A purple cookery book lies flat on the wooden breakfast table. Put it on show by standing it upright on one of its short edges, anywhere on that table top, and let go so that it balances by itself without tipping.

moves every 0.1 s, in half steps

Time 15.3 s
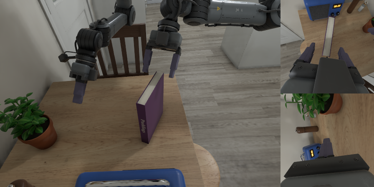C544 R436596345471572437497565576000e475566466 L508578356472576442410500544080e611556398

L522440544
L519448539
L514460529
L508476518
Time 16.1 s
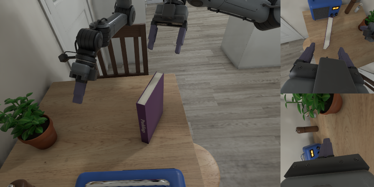C544 R436596345471572437497565576000e475566466 L513565366472576442410500544080e613555398

hold
hold
hold
hold
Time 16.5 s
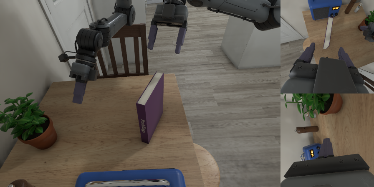C544 R436596345471572437497565576000e475566466 L512565366472576442410500544080e613555398

hold
hold
hold
hold
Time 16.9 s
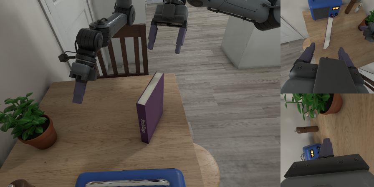C544 R436596345471572437497565576000e475566466 L512565366472576442410500544080e613555398

done
